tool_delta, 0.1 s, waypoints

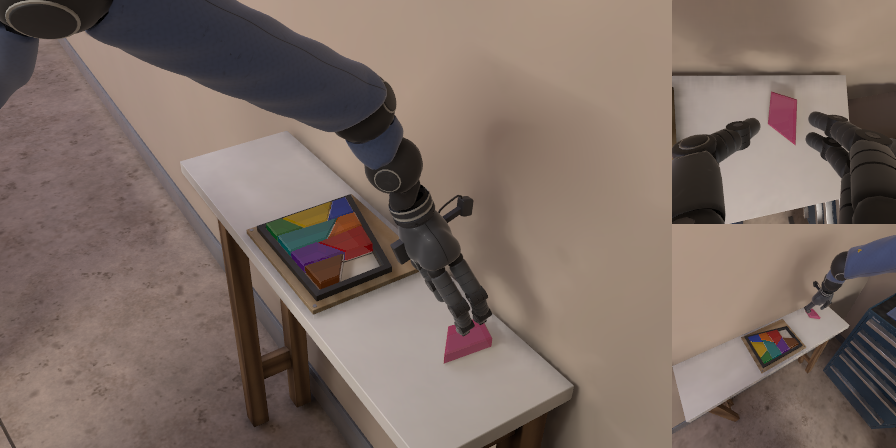R 157 739 826, 37 93 -1, 38 -16 -91, 62, tips 0 -43 176, 15 41 178, -15 41 178. Base. Camera 820, -2 58 82, 100 3 0

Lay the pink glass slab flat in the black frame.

R502501503503494500501t500500500i500500500m500501500 B500500500
